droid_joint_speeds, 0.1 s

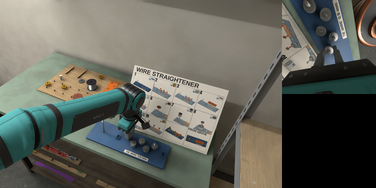R joints 39 -3 114 0 69 -98, 483 -340 54, 0 0 -100, -86 51 0, 26. Camera -41 -347 763, 74 -4 -67, 1 -100 7

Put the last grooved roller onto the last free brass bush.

[0.00, 0.00, 0.03, 0.00, -0.03, -0.01, 0.84]
